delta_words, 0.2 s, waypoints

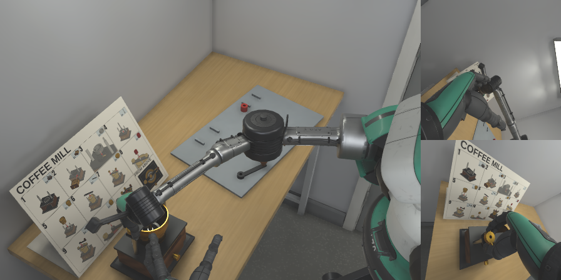R -185 904 652, 0 100 0, -43 0 90, 27, tips 14 26 124, 24 68 125, 6 68 125, -9 41 57, -22 40 52. L -44 700 478, 6 -17 98, 99 -12 -8, 96, tips 15 12 123, 21 -106 124, 4 -106 125, -13 -107 122, -28 -104 102. Base. Camera 1096, 0 69 73, 100 0 0

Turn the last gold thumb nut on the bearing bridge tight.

R right 0 ccw 6t500500500i500499500m500500500r499499501l501501499 L right 0 tipaway 0 B500500500
